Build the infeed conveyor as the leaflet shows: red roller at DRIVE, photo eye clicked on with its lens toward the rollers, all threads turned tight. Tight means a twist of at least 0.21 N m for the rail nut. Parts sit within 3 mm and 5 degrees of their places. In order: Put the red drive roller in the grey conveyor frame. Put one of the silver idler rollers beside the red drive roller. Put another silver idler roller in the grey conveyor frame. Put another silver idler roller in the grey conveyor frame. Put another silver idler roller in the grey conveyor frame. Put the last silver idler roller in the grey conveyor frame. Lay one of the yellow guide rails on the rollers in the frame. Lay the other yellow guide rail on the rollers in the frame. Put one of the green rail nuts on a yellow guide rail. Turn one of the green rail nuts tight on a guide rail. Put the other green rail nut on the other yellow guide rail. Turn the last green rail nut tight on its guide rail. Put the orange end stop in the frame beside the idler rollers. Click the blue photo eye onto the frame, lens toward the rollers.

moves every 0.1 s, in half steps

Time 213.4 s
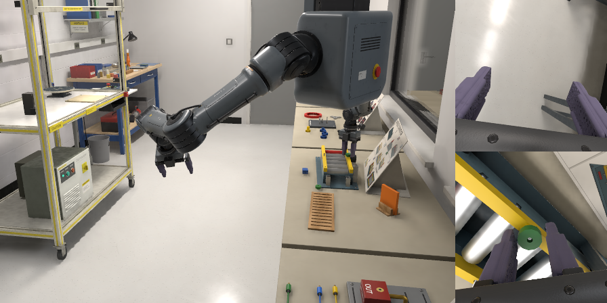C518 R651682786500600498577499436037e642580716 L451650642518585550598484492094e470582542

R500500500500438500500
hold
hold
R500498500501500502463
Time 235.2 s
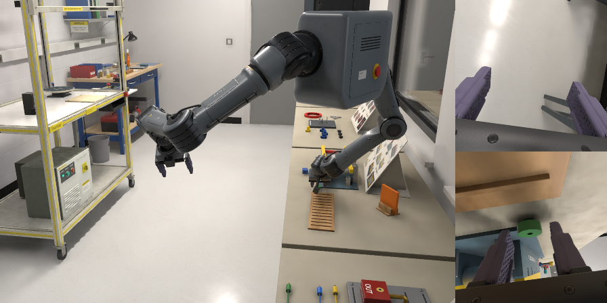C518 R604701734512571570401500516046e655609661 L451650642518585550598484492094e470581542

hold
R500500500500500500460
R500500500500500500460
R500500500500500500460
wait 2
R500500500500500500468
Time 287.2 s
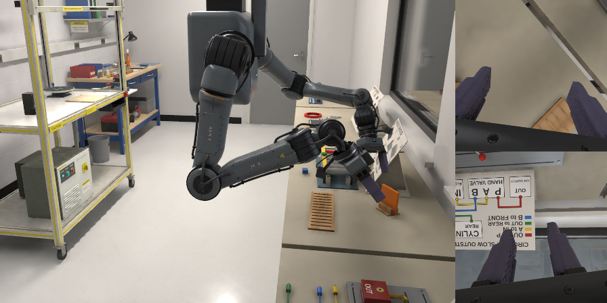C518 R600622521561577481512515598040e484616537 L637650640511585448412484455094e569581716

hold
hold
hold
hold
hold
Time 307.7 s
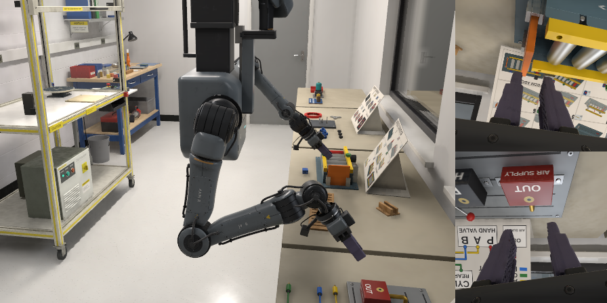C518 R590668525561577482510515598040e475661539 L616669744569571490515500599024e517563754

B495500508
B500500522
B499500540
B497501550
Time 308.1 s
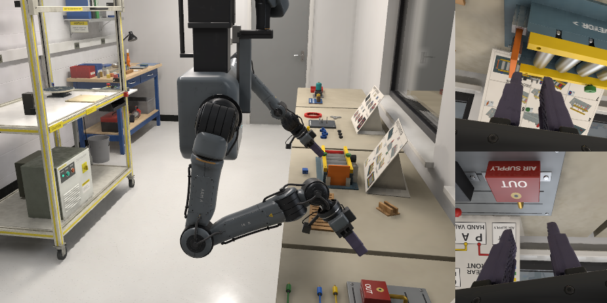C518 R596667532562577486503515599040e478661538 L607669752570571494508500600024e506563756

B496501549
B496500538
B498500520
hold
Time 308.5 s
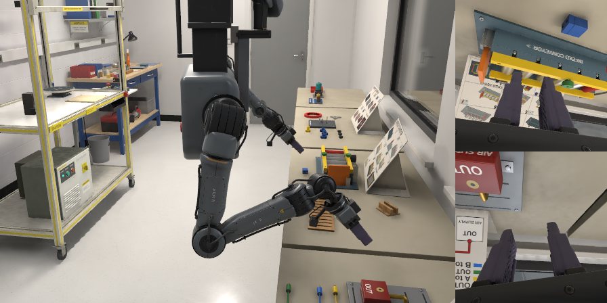C518 R602668546563577493492515599040e485661538 L587669766570571502497500600024e488563758

hold
hold
hold
hold
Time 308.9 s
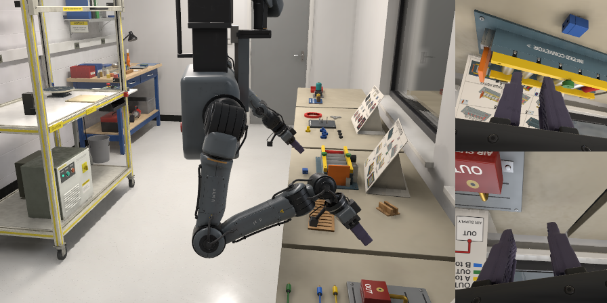C518 R602668546563577493492515599040e485661538 L588669765570571502497500600024e488563758

hold
hold
L502500499500502500500
L503500498503504501500
L507502496507508500500
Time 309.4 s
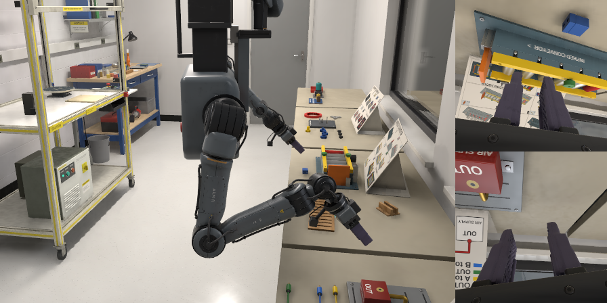C518 R602668546563577493492515599040e485661538 L589669765570571502499498600024e488563758

L508504493510512501500
L512504493512516500500
L515502491516520500500
L517504490519524500500
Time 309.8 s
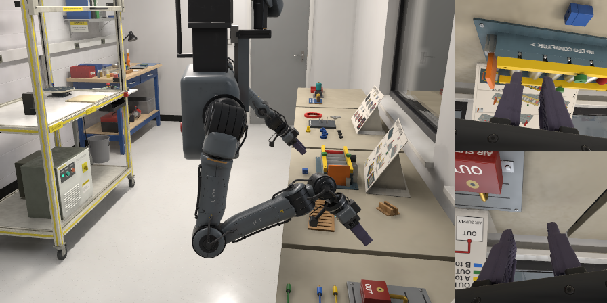C518 R602668546563577493492515599040e485661538 L592670763570571500513488598024e489565758

L518506487521526499500e513510502
L520506486523530500500e517510501
L522504487526532501500
L526504485528534500500
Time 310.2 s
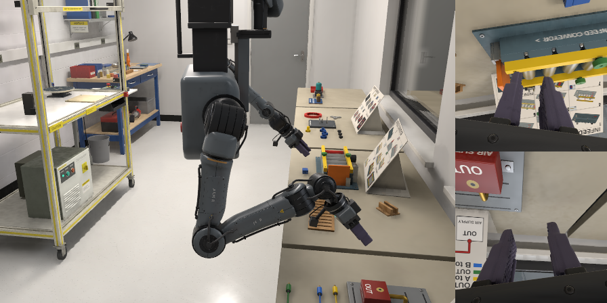C518 R602668546563577493492515599040e485661538 L596671760570572497535470589024e492568759

L525506483528538497500
L523508484531540498500
L523508484533542497500e514520501
L522506487535542496500
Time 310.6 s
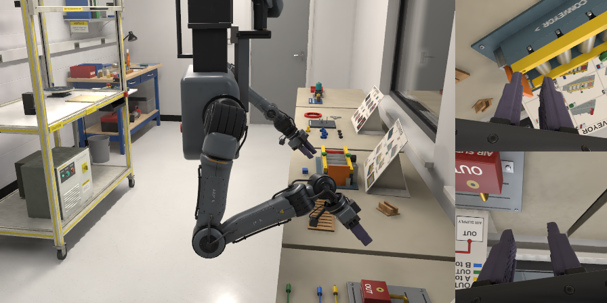C518 R602668546563577493492515599040e485662538 L601672757570571493556453568024e494574759

L522508489536544495500
L522504489536546495500
L518508491536544495500
L516506495538544494500
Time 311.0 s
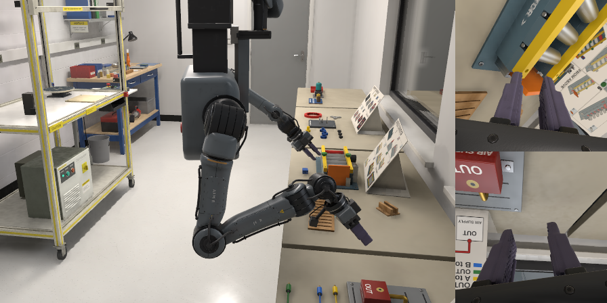C518 R602668546563577493492515599040e485662539 L606674755569571489571435525024e495580759

L513506499540546493500
Re500498500 L511506503539546491500e497528499
L506506506539544491500e492530498
L500508512542544492500e489530497
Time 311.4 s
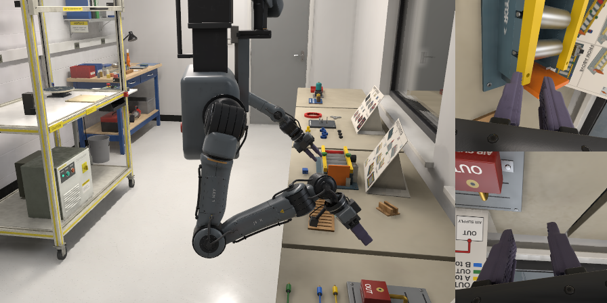C518 R602667546563577493492515599040e485662538 L608675755569571486570430486024e495586759

L500506516541542490500e489528497
L499504517539540491500e486526497
L492506521537540492500e484526496
L489504525537538492500e484526496
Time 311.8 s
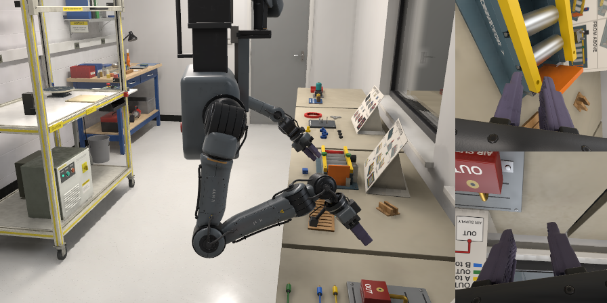C518 R602668546563577493492515599040e485662538 L607677760569571485551437442024e492592758

L487506529537536492500e480528493
L483504531536534490500e481522495
L480504533534532491500e478520494
L477504535534530494500e478518494
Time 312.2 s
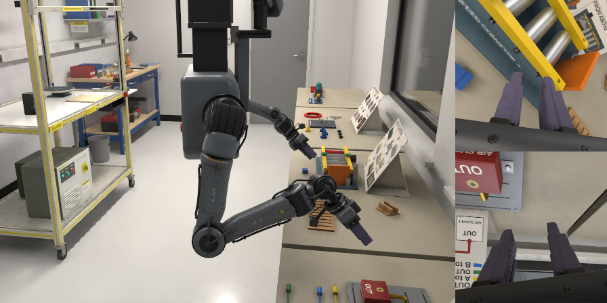C518 R602668546563577493492515599040e485661538 L602678767570570487530454416024e488597757

L476502533532530495500e481516495
L474504534530528496500e481514495
L472504535529524494500e478512494
L473502532527522495500e478510494
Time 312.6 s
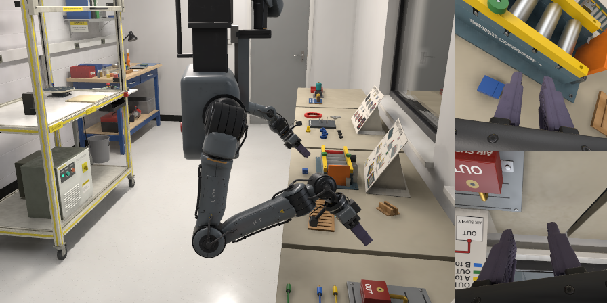C518 R602667546563577493492515599040e485662539 L596678775570570489510475404024e483601756

L473502530524520497500e480510493
L475500529521518497500e484508496
L476500526520516498500e484504496
L477500523518514499500e486504497
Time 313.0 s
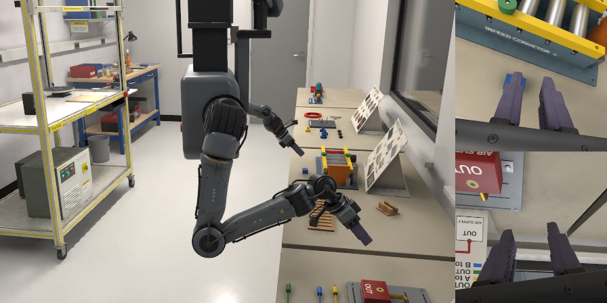C518 R602668546563577493492515599040e485662539 L591678780570571491497491401024e479602755

L482500520515512498500e489504497
L484500516511510498500e488504495
L487500513509506499500
L492498510507504500500
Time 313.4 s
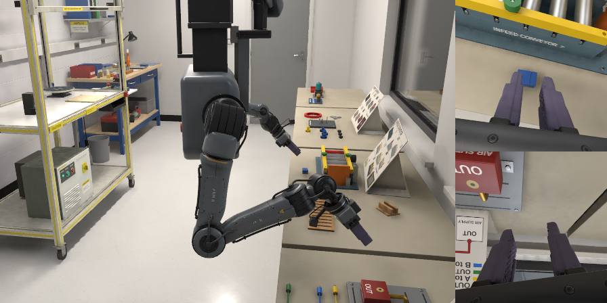C518 R602668546563577493492515599040e485662538 L588678784570571492490498400024e477603754

L496500505
L499500503502502499500
hold
hold
hold
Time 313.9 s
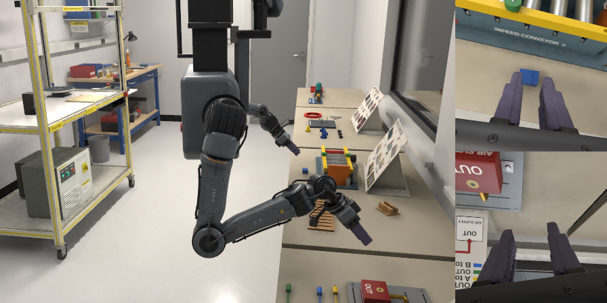C518 R602668546563577493492515599040e485662538 L587678784570571492489500401024e476603754

L499516498500500500534
L499534498
L499544498498498501500
L502544499
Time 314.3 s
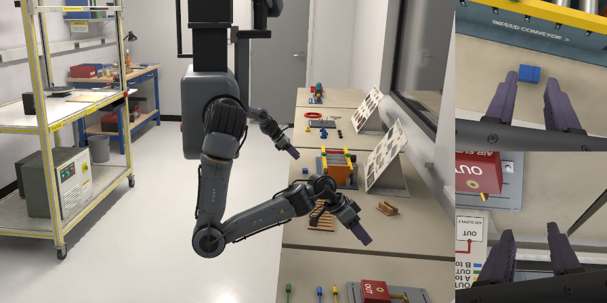C518 R602668546563577493492515599040e485662538 L587684784570571492489500401042e478604754

L500536500
L500526500
L500512500
hold
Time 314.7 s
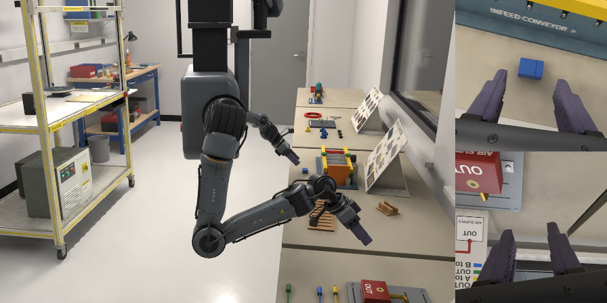C518 R602668545563577493492515599040e485662538 L587690784570571492490500401058e480607753

hold
L509514499
L521530497
L530536496502502499500
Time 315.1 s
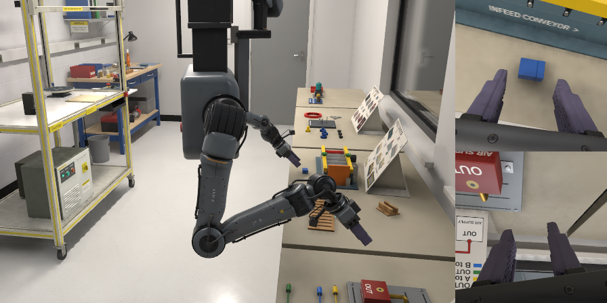C518 R602668546563577493492515599040e485662538 L589693784570571492490499401058e483609753

L531536498
L527532498
L521526497
L515520498
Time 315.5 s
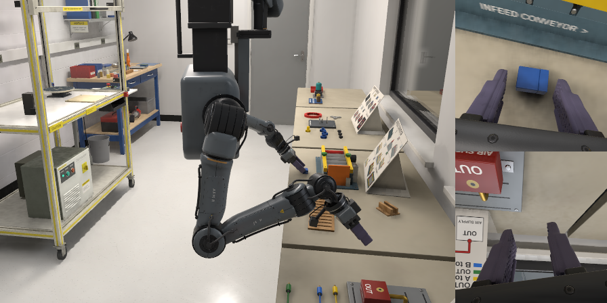C518 R602668546563577493492515599040e485662538 L595700783570571492489500401058e491615751

L511514498
L506508499
hold
hold
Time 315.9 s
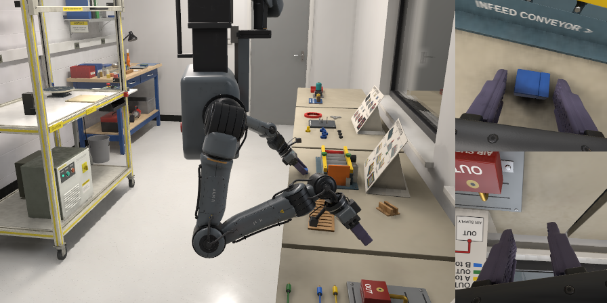C518 R602668546563577493492515599040e485662538 L597702783570571492489500401058e493616750

L500498500500500500460
L501498502500500500460
L501500502500500500460
hold
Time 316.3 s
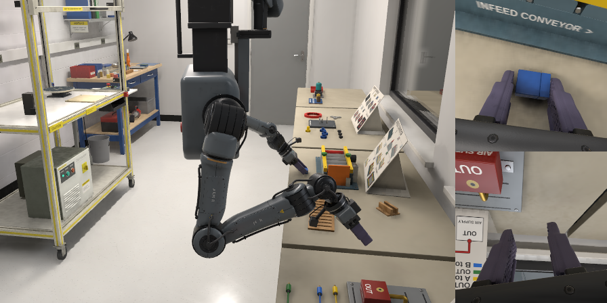C518 R602668546563577493492515599040e485662538 L597702783570571492489500401038e493616750

L499500498500500500460
L499500498500500500490
L500500500500500500490
L500500500500500500490
L500500500
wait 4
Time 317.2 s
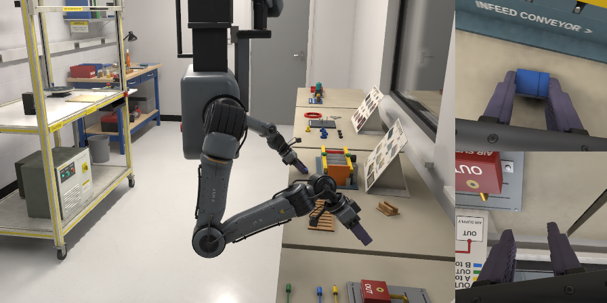C518 R602668546563577493492515599040e485662538 L597702783570571492489500401037e493616750

L500478500
L500460500498498501500
L499464503491490501500
L501478502482482501500e490502499
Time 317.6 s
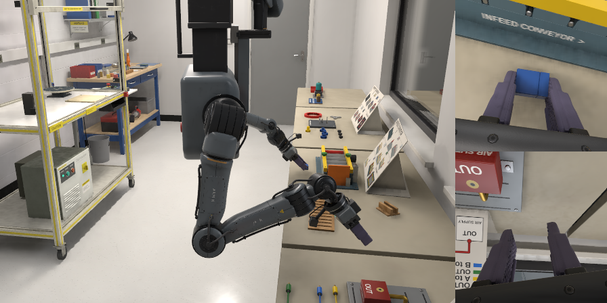C518 R602668546563577493492515599040e485662539 L597697783570571493490499400037e490613752

L499488498477476504500
L501492497474474504500
L500494500474474504500
L500494500474474504500
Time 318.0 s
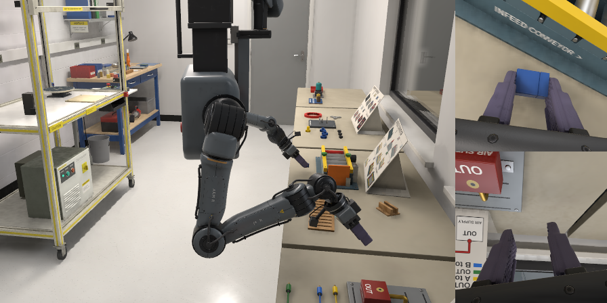C518 R602668546563577493492515599040e485662538 L597694783570571493511479403037e489615751

L500496500474474504500
L500498500474474504500
L501496502474474504500
L500496500474474504500
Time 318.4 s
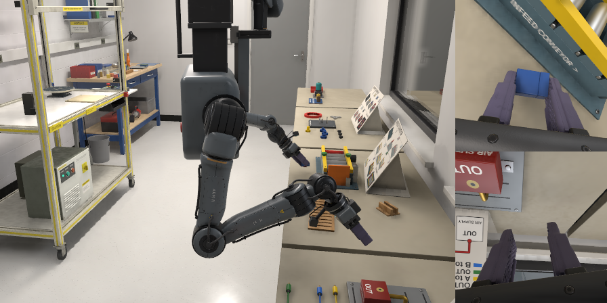C518 R602668546563577493492515599040e485662538 L597693783569572492531461413037e489617750

L500496500474474504500
L500496500474474504500
L500496500474474504500
L500496500474474504500
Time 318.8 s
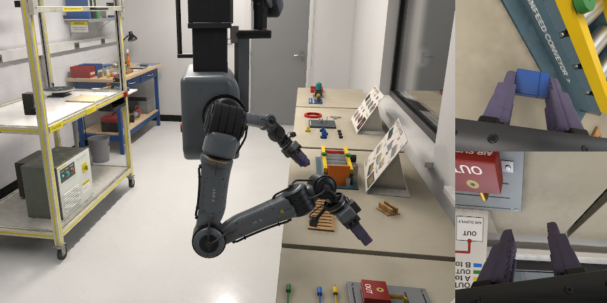C518 R602668546563577493492515599040e485662538 L597692783569572492548446431037e490620748

L500496500474474504500
L500496500474474504500
L500498500474474504500e507518489
L500496500474474504500
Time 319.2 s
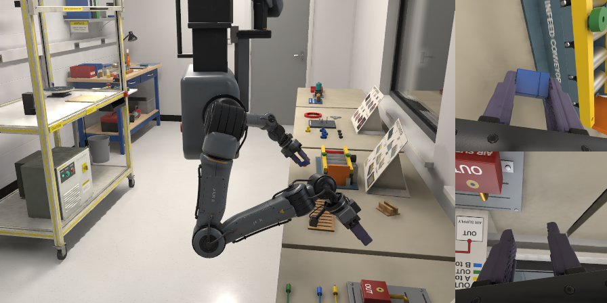C518 R602668546563577493492515599040e485661538 L597691783569572492561436454037e490623747

L500498500473474505500
L501498502474474504500
L502498503474474504500
L502502499474474504500
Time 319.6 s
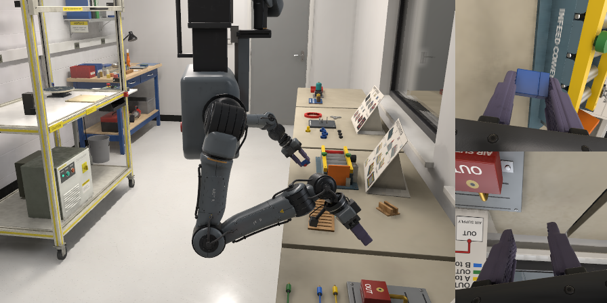C518 R602668546563577493492515599040e485661538 L597691783568572491570431481037e492625745

L502502499474474504500
L500504500474474504500
L500504500474474504500
L500502500474474504500
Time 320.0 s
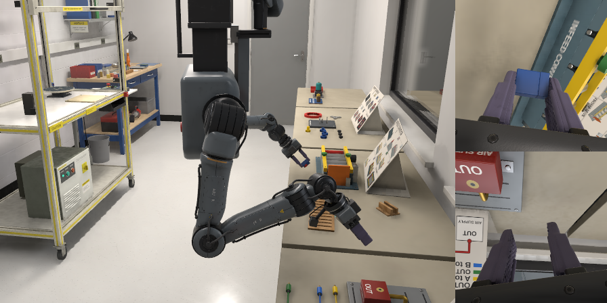C518 R602668546563577493492515599040e485661538 L597692783569572490573432509037e494627743

L500504500474472504500
L500504500474474504500
L500504500474474504500
L501502502474474504500
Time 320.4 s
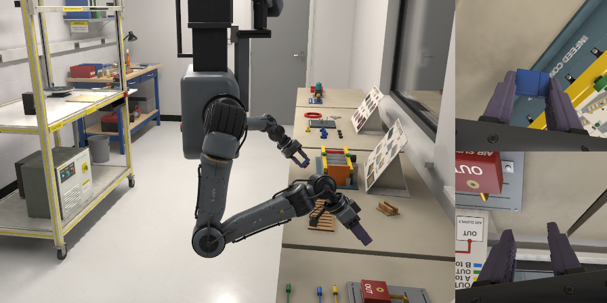C518 R602668546563577493492515599040e485661538 L597693783569572490570439537037e495630742

L500504500474474504500
L500504500474474504500
L500502500474474504500
L500504500474474504500
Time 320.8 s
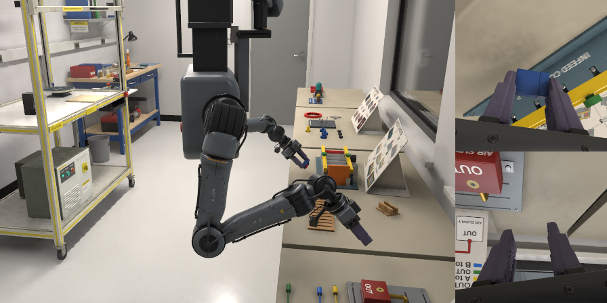C518 R602668546563577493492515599040e485661538 L597693783569572489561450561037e497631740

L500504500474474504500
L500502500474474504500
L500502500474474504500
L500504500474474504500
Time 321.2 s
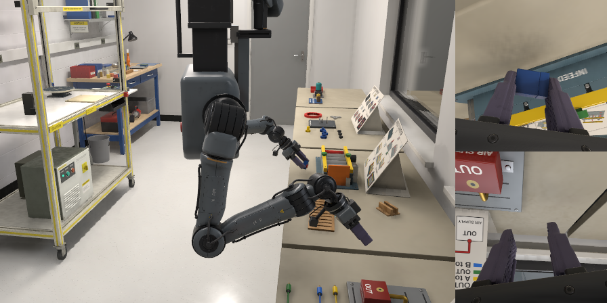C518 R602668546563577493492515599040e485661538 L597694783569571489548466581037e499633739

L500506500474474504500
L500504500474474504500
L502504499474474504500e512512488
L500506500474474504500
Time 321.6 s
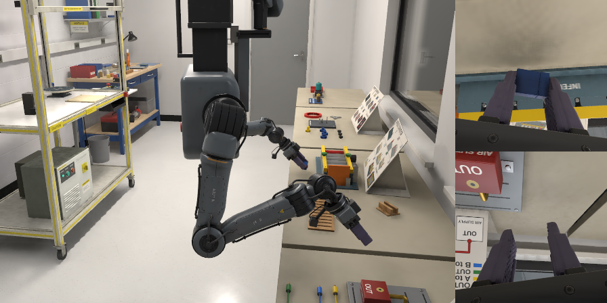C518 R602668546563577493492515599040e485661538 L597695783569571489531485594037e501635737

L500508500476476503500
L500508500480480502500
L500516500488488503500
L500522500
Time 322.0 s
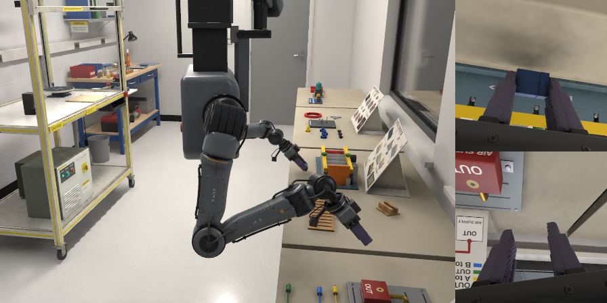C518 R602668546563577493492515599040e485661538 L597698783570571488517500599037e503636735

L500522500500498500500
L500520500
L500514500
hold
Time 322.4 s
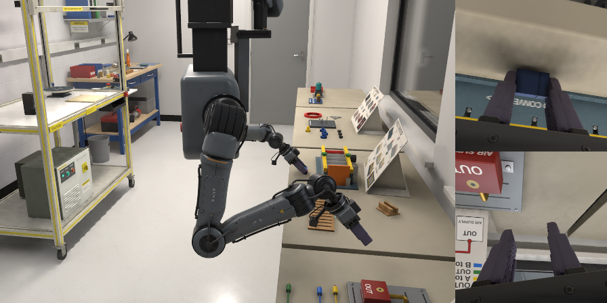C518 R602668545563577493492515599040e485661538 L597702783570571489516500599037e504637735

hold
L498500501
L498500501500500500514
L500500500
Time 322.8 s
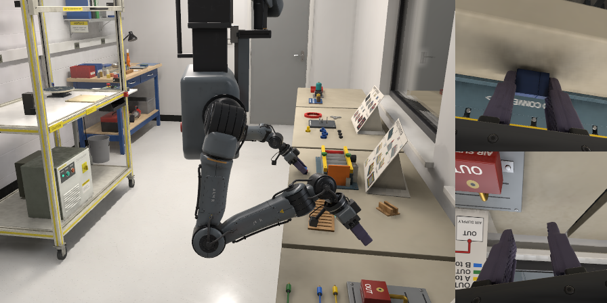C518 R602668546563577493492515599040e485661538 L597702783570571489516500599037e504637735

hold
hold
L499496498
L494480501
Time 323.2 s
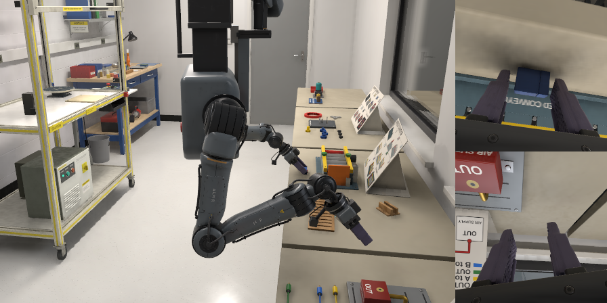C518 R602668546563577493492515599040e485661538 L597701783570571489516500599051e503637735

L488462503
L486442504
L485430502
L490416503
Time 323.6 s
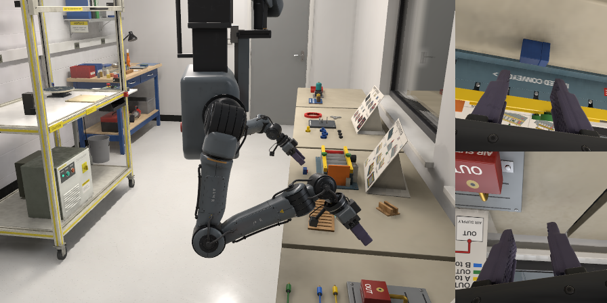C518 R602668546563577493492515599040e485661538 L594687784570571489516500599051e498637736

L497410502e481476523
L501418502e477466532
L500432500e476462533
L499452498e482470525
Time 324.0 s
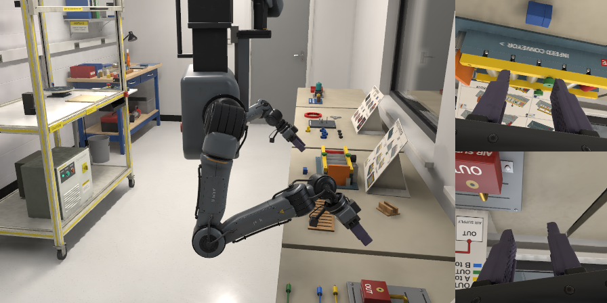C518 R602668546563577493492515599040e485662539 L594671784570571489516499599051e493630741

L499472498e490480515
L502488499
hold
hold
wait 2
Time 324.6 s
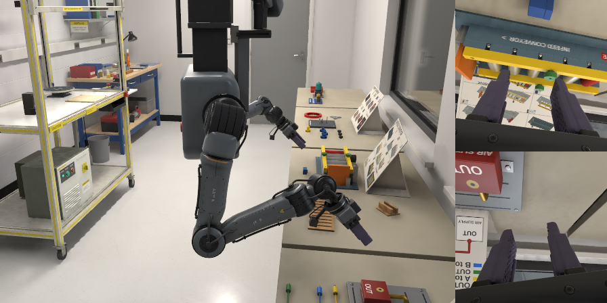C518 R602668546563577493492515599040e485661538 L594668784570571489516500599051e492628743

L501502502505502501500
L504506502514506503500e503504498
L507510503524512505500e506508494
L511514503532516507500e508512490
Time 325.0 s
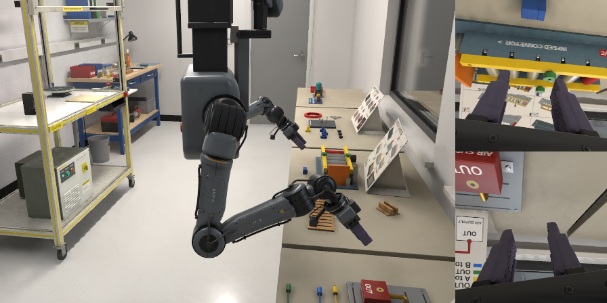C518 R602668546563577493492515599040e485661538 L594669784568573493521490597051e492629743

L512514505541518510500e512516488
L515512505549522513500e512518486
L516508507554526517500e516518484
L515504505557530522500e519520482
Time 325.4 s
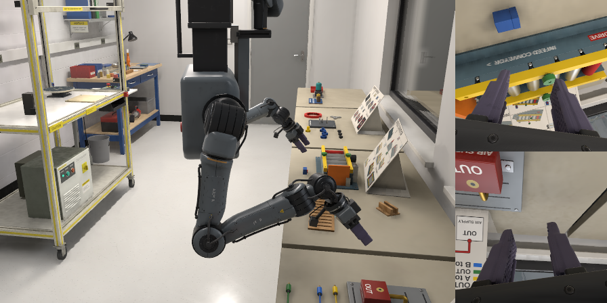C518 R602668546563577493492515599040e485661538 L598672786560579509539461583051e495632740

L516496504561532524500e521522481
L515490502561532529500e522522478
L511482498560532534500e524522478
L508474493559532537500e525522476
